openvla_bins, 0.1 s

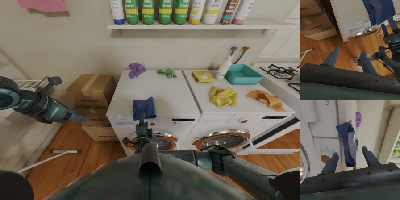R -32 114 575, 0 -59 81, -23 -78 -58, 68. L -295 66 410, 22 39 89, 86 35 -37, 60. Base. Head 0 45. Camera 1358, 0 -71 -71

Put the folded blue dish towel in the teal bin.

128 128 128 128 123 135 158 128 128 128 128 128 128 138 128 128 128 128 128
